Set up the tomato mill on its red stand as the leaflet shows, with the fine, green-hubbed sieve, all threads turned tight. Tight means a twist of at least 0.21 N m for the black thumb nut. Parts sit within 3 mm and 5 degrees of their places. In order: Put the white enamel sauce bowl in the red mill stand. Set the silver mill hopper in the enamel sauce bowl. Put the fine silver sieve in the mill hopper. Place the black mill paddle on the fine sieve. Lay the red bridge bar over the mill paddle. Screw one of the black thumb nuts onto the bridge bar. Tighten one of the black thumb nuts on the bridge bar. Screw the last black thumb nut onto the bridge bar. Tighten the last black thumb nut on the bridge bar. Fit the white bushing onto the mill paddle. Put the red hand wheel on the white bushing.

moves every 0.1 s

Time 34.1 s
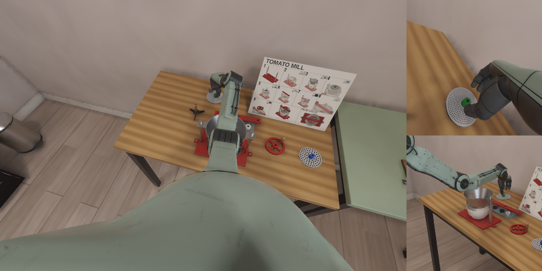C559 R520690443496598517475482595048t519522649i527590650m505590650r483590645e517634321

R500501499
R500502500
hold
R499500500
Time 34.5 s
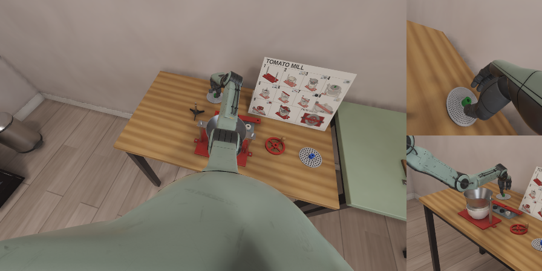C559 R520691443496598517475483595048t519522649i527590650m505590650r483590645e517634321

hold
hold
R501508499t500504500i500498500m500498500r500499500
R501515499t500507500i500495500m500495500r500495500
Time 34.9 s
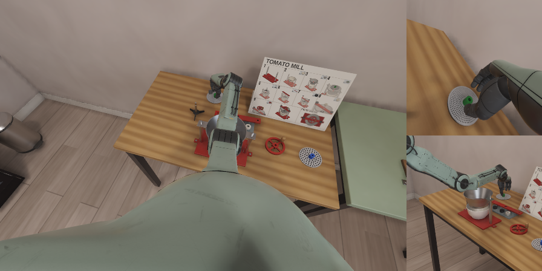C559 R520694442496598517475483595046t519524649i527589650m505589650r483590645e517634321

R500516500t500507500i500495500m500495500
R500513500t500505500i500495500m500495500r500495500
R500508499t500504500i500495500m500495500r500495500
Rt500504500i500495500m500495500r500495500
